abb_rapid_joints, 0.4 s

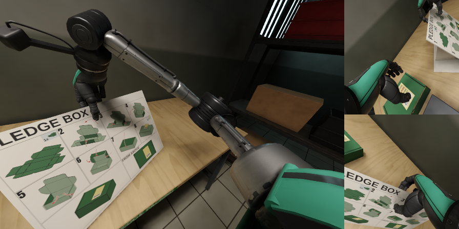R joints 100 30 -59 97 69 -102 48, 545 -61 247, -17 -2 -98, 97 19 -17, 46, tips 15 17 124, 23 77 125, 6 78 125, -10 40 66, -22 40 59. L joints 108 87 -72 120 99 -66 5, 490 282 246, 11 -6 -99, -86 50 -13, 62, tips 15 -8 124, 21 -85 126, 4 -86 125, -13 -86 122, -27 -86 110. Torso joints 165. Base. Head -37 20. Camera 178 -56 450, 65 -57 -51, -59 -80 14
T_ROB_R: MoveAbsJ [100.1,29.7,-59.1,97.2,68.9,-101.9,48.2], vmax, fine, tool0;
T_ROB_R: g_MoveTo 45.5;
T_ROB_R: Set_thumb [15.1,16.8,124.0];
T_ROB_R: Set_index [23.4,77.0,125.2];
T_ROB_R: Set_middle [6.4,77.6,125.0];
T_ROB_R: Set_ring [-9.8,40.1,65.9];
T_ROB_R: Set_little [-21.9,39.8,58.7];
T_ROB_L: MoveAbsJ [108.3,86.9,-71.8,119.6,98.5,-65.6,4.8], vmax, fine, tool0;
T_ROB_L: g_MoveTo 62.3;
T_ROB_L: Set_thumb [14.9,-8.1,124.2];
T_ROB_L: Set_index [20.7,-85.3,125.8];
T_ROB_L: Set_middle [4.1,-85.6,125.1];
T_ROB_L: Set_ring [-12.6,-85.8,121.9];
T_ROB_L: Set_little [-27.4,-86.4,110.0];
Set_torso [165.2];
Set_base [0.0,0.0,0.0];
Set_head [-37.2,20.1];

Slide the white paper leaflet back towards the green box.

T_ROB_R: MoveAbsJ [109.8,30.1,-61.3,93.0,76.4,-103.7,47.1], vmax, fine, tool0;
T_ROB_R: g_MoveTo 45.3;
T_ROB_R: Set_thumb [15.0,17.0,124.0];
T_ROB_R: Set_index [23.4,76.3,125.2];
T_ROB_R: Set_middle [6.3,77.8,125.1];
T_ROB_R: Set_ring [-9.8,40.1,66.2];
T_ROB_R: Set_little [-21.3,39.3,59.3];
T_ROB_L: MoveAbsJ [108.2,86.9,-71.9,119.7,98.5,-65.6,4.8], vmax, fine, tool0;
T_ROB_L: g_MoveTo 62.5;
T_ROB_L: Set_thumb [15.7,-7.5,124.3];
T_ROB_L: Set_middle [4.1,-85.7,125.2];
T_ROB_L: Set_ring [-12.6,-86.0,122.0];
T_ROB_L: Set_little [-27.9,-89.6,108.4];
